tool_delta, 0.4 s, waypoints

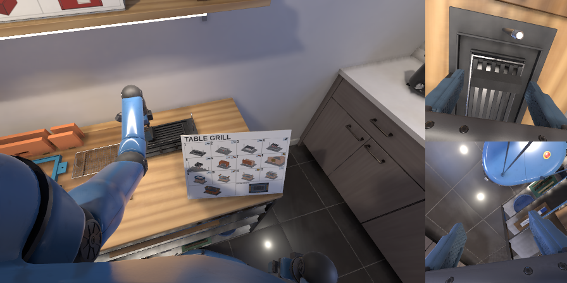R 241 749 16, 0 100 0, -97 0 23, 94. L -319 716 590, 0 100 1, -30 -1 95, 92. Base. Camera 1679, 0 81 59, 100 0 0

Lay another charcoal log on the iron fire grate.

R500500500 L651477497501500494500 B500500500
